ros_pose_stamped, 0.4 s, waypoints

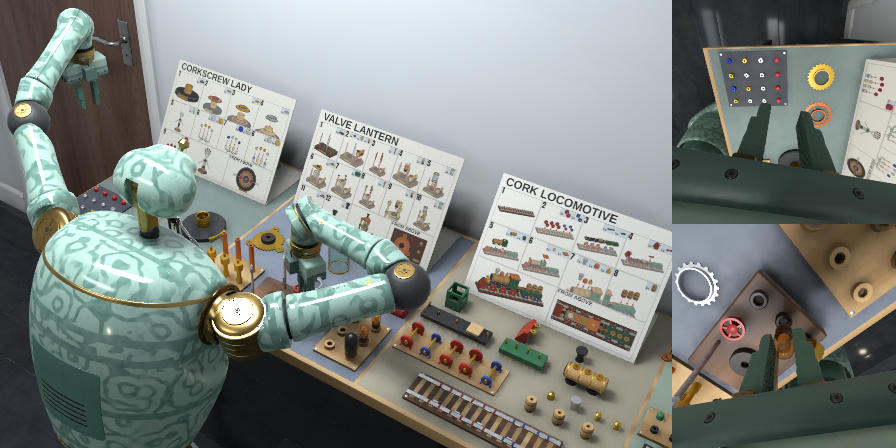R 410 -183 90, -1 0 -100, -50 -86 0, 20. L 516 579 284, -1 0 -100, 97 -26 -1, 28. Base. Camera -683 -953 1299, 67 43 -60, 55 -84 2
right_pose: {position: {x: 0.4100, y: -0.1834, z: 0.0903}, orientation: {x: 0.965, y: -0.261, z: -0.002, w: 0.002}}
right_gripper: {position: 0.0196}
left_pose: {position: {x: 0.5160, y: 0.5789, z: 0.2841}, orientation: {x: -0.794, y: -0.608, z: 0.003, w: 0.005}}
left_gripper: {position: 0.0278}
base: {forward: 0.0000, left: 0.0000, turn_left: 0.000}

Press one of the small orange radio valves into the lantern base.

right_pose: {position: {x: 0.4115, y: -0.1841, z: 0.0778}, orientation: {x: 0.965, y: -0.260, z: -0.004, w: 0.002}}
right_gripper: {position: 0.0000}
left_pose: {position: {x: 0.5159, y: 0.5789, z: 0.2843}, orientation: {x: -0.794, y: -0.608, z: -0.002, w: 0.000}}
base: {forward: 0.0001, left: 0.0006, turn_left: -0.001}
